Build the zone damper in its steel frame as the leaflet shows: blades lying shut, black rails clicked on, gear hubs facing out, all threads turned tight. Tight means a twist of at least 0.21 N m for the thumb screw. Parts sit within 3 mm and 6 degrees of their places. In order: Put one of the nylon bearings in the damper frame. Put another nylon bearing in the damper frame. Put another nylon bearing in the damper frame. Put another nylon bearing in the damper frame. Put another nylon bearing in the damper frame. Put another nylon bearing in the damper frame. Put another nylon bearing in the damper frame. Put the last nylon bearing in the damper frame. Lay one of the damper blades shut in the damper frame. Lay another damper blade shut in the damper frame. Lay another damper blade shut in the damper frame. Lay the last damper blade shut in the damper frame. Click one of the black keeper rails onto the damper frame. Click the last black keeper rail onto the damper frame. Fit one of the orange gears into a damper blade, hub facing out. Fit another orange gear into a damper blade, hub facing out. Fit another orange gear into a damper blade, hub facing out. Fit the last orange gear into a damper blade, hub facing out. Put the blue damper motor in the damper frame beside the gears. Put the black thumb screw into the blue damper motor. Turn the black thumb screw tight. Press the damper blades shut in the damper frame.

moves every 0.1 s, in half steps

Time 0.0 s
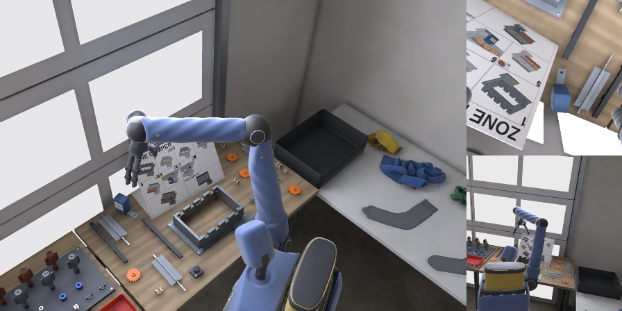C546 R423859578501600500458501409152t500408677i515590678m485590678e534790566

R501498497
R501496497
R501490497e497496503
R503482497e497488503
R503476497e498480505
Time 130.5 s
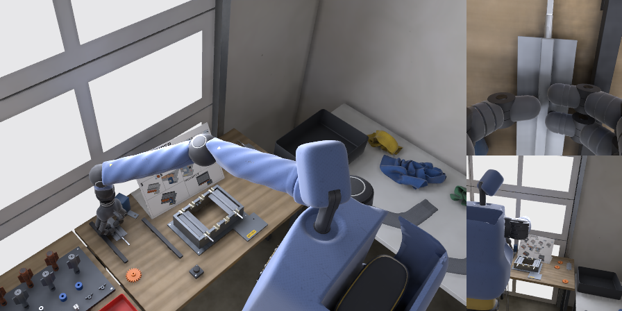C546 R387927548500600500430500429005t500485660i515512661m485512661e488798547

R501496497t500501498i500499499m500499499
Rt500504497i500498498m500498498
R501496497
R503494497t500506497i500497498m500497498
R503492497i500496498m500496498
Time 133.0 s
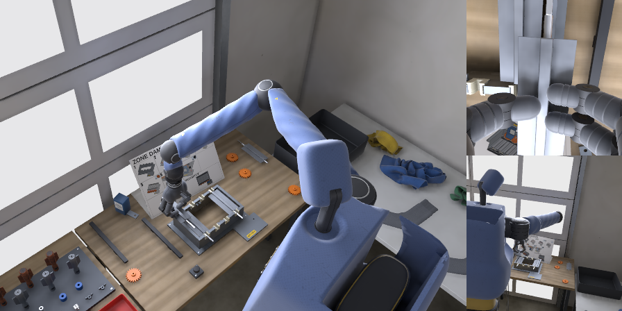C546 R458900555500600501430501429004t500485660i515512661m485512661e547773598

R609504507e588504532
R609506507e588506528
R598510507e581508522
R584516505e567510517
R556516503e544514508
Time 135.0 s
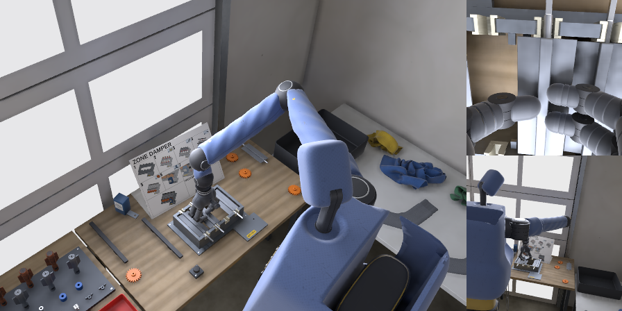C546 R489911558503600505429506430004t500485660i515512661m485512661e568778605

R498514496
R498508496
hold
hold
hold
Rt500507495i500495497m500495497
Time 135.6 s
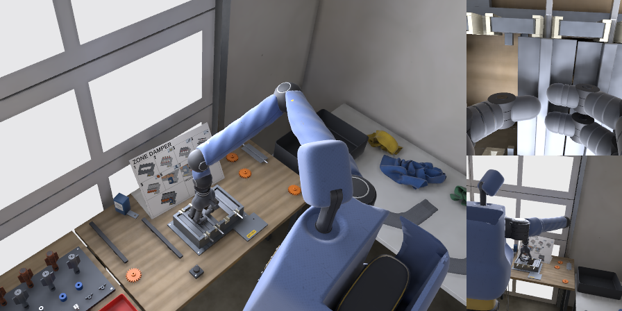C546 R489913557505600504429506430004t500485660i515512661m485512661e567779604

R498496496t500502498i500498499m500498499
R498492496t500499500i500501500m500501500
R502486499t500498500i500503500m500502500
R506470508t500496500i500504500m500504500
R513458523t500492500i500509500m500509500
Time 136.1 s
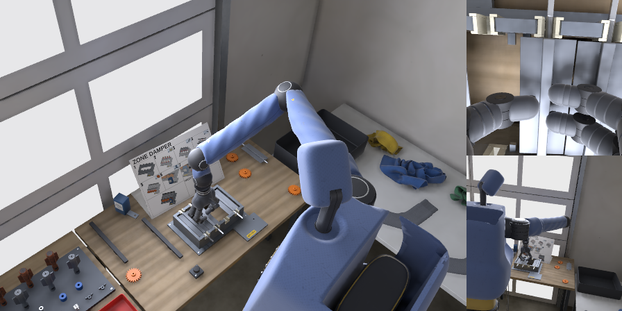C546 R489911558505600504429506430007t500484660i515513661m485513661e568778605

R525464550498500501500t500491499i500510499m500510500e554474512
R541480574t500494499e570478514
R548492590e584488514
R549494596e585494512
R552496597e586496509
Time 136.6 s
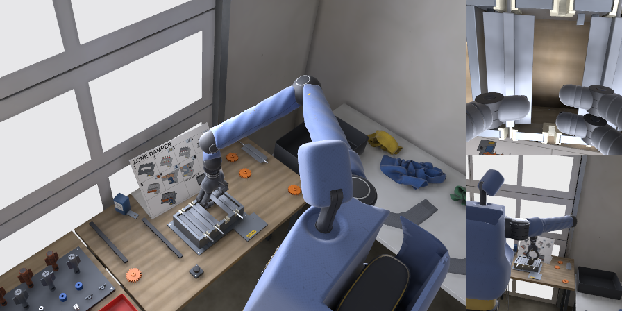C546 R498906578504600503429505430026t500474659i515524660m485523661e586773608

R552498599501500502500e582494506
R552498597t500501500e579496503
R552496597e569498501
R552496597500502500500e559494499
R552498597498502501500e556496498
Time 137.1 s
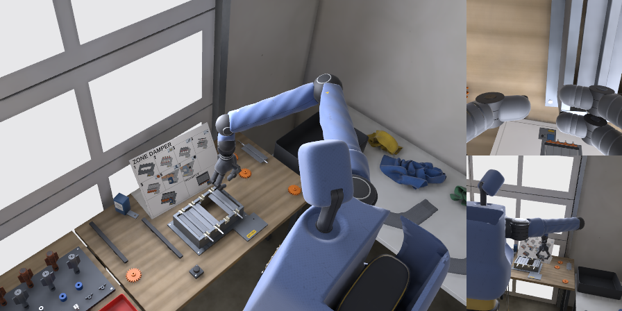C546 R510906601503600502429504430026t500475659i515524660m485523661e605771609

R550500598e549498497
R551506596e542504496
R552508597501500502500e536502497
R552514597
R551514596
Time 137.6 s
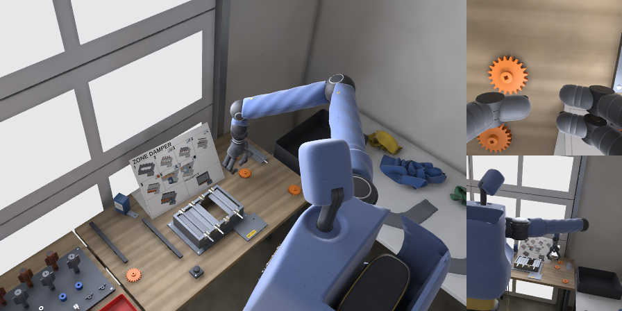C546 R525909630502600500429501430026t500475659i515524660m485523661e616770608

R549512596
R552512597
R551512596501500502500e500508500
R551514596
R551512596
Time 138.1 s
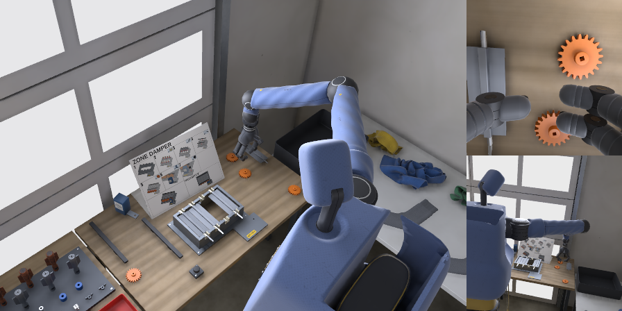C546 R537913656501600499429500430026t500475659i515524660m485523661e619773608

R547516588
R540520576
R529520553
R515518528
R506510508
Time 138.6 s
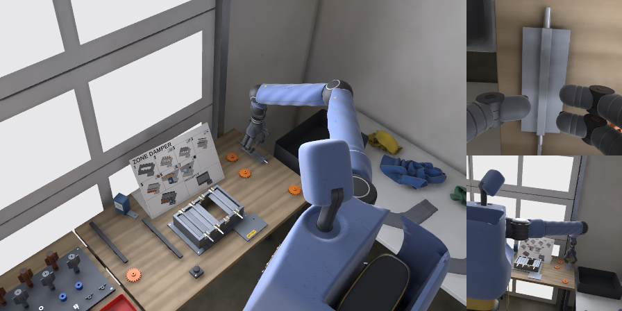C546 R546919674501600499429500430026t500475659i515524660m485523661e615777608

hold
R500496496501500502500
hold
hold
R497512495t500504500i500496500m500495500e477510502
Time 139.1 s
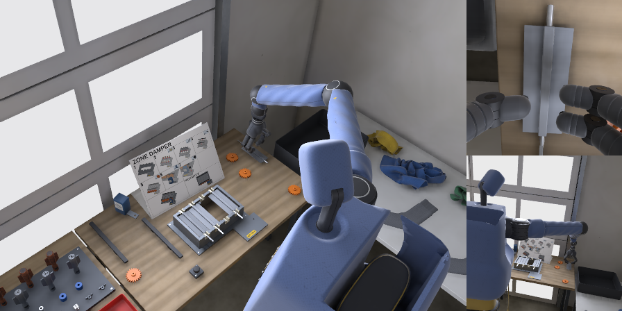C546 R546920674500600499429499430026t500475659i515524660m485523661e615778608

R497528493t500505500i500495500m500494500
R499534494i500495500
R501530497500500500500t500503500i500495500m500494500
R500516496t500503500i500495500m500494500
Rt500503500i500495500m500494500
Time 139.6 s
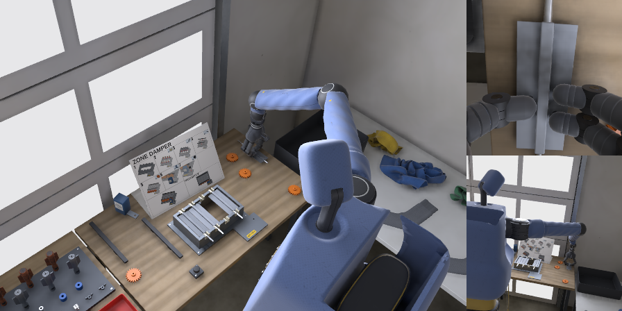C546 R546928674500600499429499430012t500481659i515517660m485515661e611781608

Rt500504500i500495500m500494500
Rt500504500i500495500m500494500
R501496497t500504499i500495500m500499499
R501496497t500499499i500495500
R501496497t500502498i500499499m500497498
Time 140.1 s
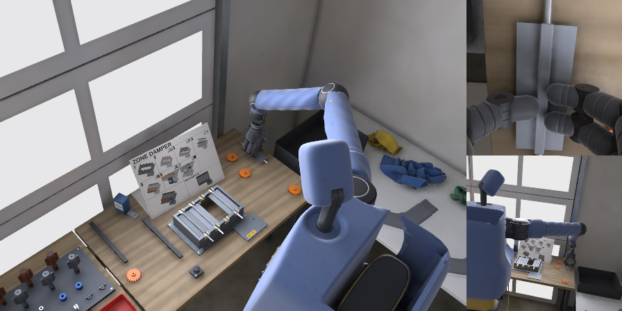C546 R546927674500600499429499430005t500484660i515511661m485511661e612781608

Rt500504497i500498497m500495498
R501494497t500506497
R501492497i500497498m500495498
Rt500506497
R500488496500498500500t500507496i500496498m500494497
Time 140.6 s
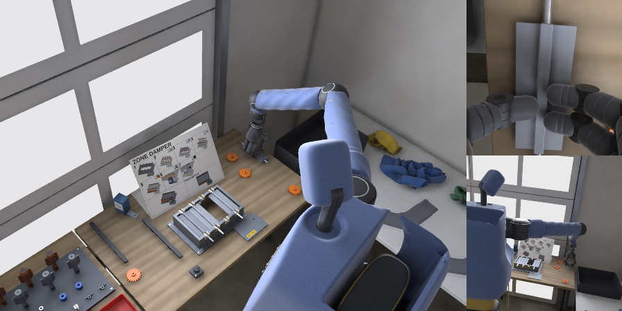C546 R546927674500600499429499430005t500484659i515511660m485511661e612781608

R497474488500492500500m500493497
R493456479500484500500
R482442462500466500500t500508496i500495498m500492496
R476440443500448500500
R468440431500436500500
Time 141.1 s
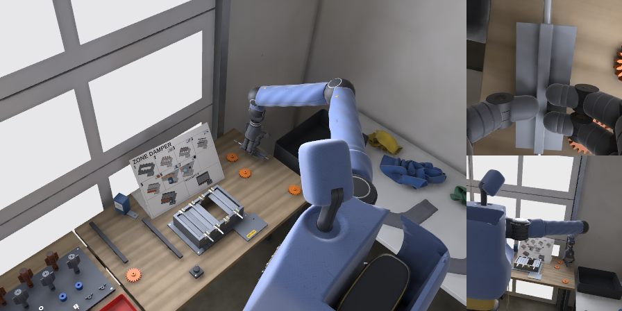C546 R543917667500600500447500415004t500484660i515510660m485510661e617774608

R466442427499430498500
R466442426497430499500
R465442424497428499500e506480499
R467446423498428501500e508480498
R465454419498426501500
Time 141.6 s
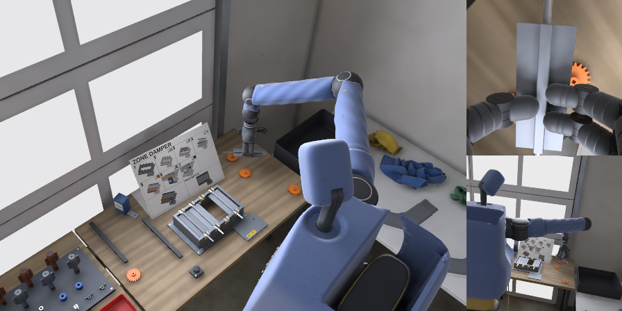C546 R534903648500600500509500400004t500484660i515510660m485510661e622765607

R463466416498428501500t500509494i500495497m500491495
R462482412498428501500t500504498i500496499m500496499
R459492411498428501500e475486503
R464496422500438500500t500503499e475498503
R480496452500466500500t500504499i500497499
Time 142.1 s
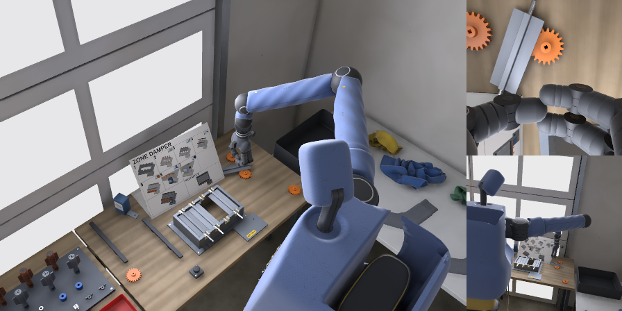C546 R525899627500600500566500425000t500491656i515505658m485503658e619761608

R496496482498488501500
R502496499t500503499i500498499m500499499
Rt500499501i500501501m500501501
Rm500501501
R498510510499510498500t500498501i500503501m500503501
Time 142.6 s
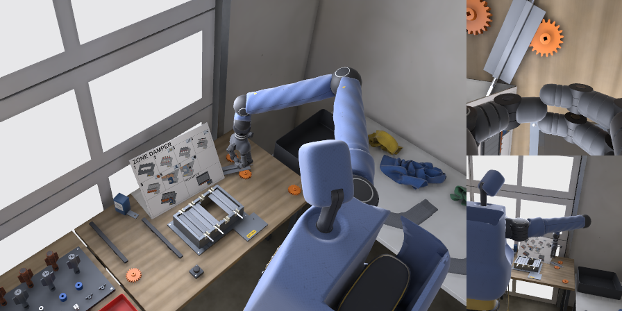C546 R524899625499600499570500429000t500491657i515505659m485505659e619761608

R494532536497526497500t500493501i500509501m500509501
R491552557495538494500t500487502i500515501m500514501
R491558566495544494500t500486502i500515501m500516501
R489554558495540494500t500491500m500511500
R493550547497534495500
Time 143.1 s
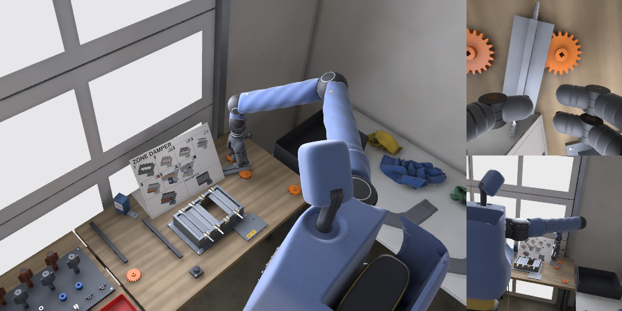C546 R522911639504600493545492411023t500476659i515521660m485521660e607769609

R495542533498524496500
R499530518501514497500
R499516507502508499500
R500506500e486504498
Re490500498
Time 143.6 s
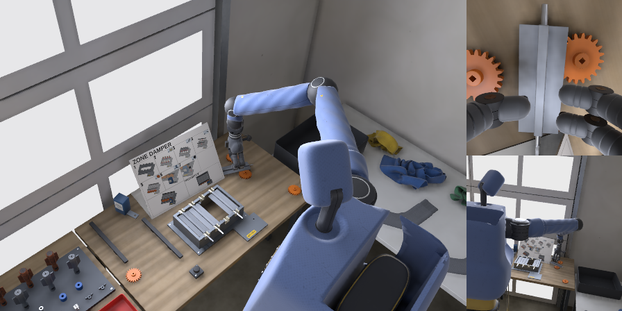C546 R521919644505599491532490406026t500475658i515523660m485523660e600774609

hold
hold
hold
R503514497t500506500i500495500m500495500
R503530497498498501500
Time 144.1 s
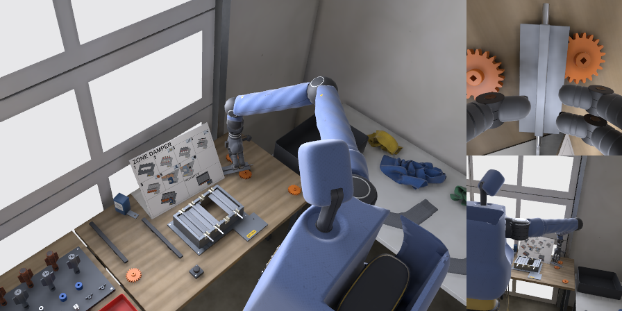C546 R521920644505600492533491406025t500475658i515523660m485523660e599775609

R503536497t500505500i500495500m500495500
R501530497t500503500i500494500m500495500
R501516497t500502500i500495500m500495500
Rt500503500i500494500m500495500
Rt500504500i500494500m500495500
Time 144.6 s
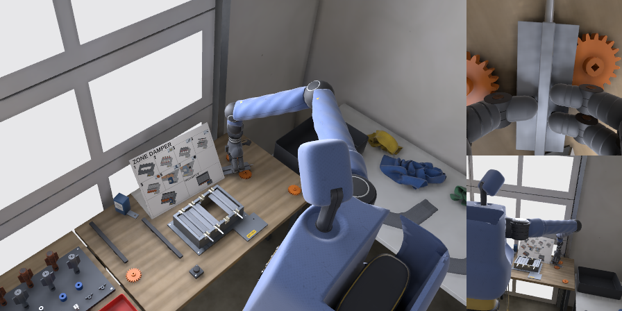C546 R521927644505599491533490406009t500483659i515514661m485514660e597779609

Rt500504500i500494500m500495500
Rt500499500i500499499m500495500
Rt500500499i500498499m500500499
Rt500504497i500496497m500498498
R501496497t500504498m500499499
R501494497t500504498
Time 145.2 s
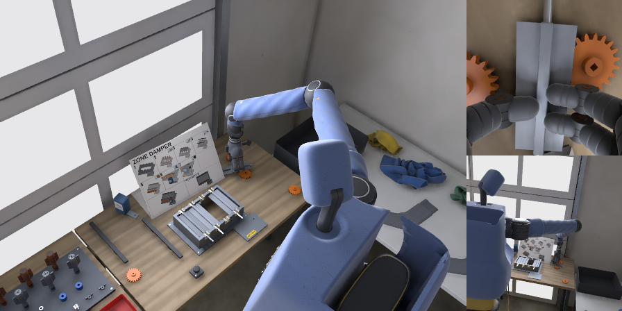C546 R522927644505599491533490406005t500483659i515511660m485511660e598779609

Rt500505498m500498499
R501492497i500495498m500497499
R503490497t500506497m500496498
R509486500
R515484504t500507496i500494497m500495498
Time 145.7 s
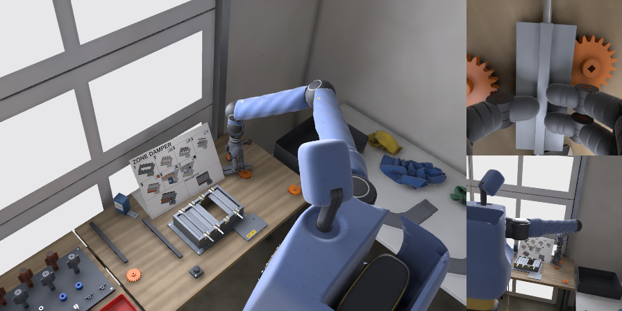C546 R522926644505599491533490406005t500484659i515511661m485511660e599778609

R523482507503500501500
R529480506t500508495i500493496m500494497
R536480507505502502500
R539482508511502504500
R536486507511500504500
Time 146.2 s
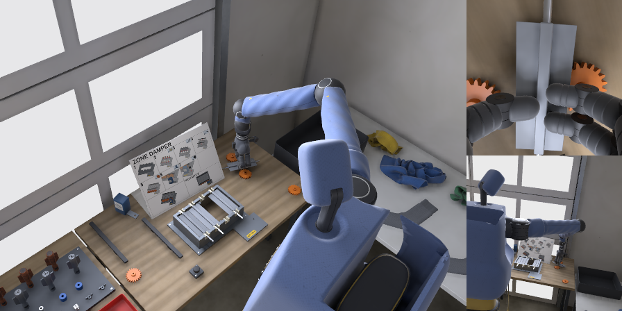C546 R530922647503600495533495406004t500484659i515511661m485511660e609775609

R527488505509500505500
R514492502
R506494499503500501500
hold
hold
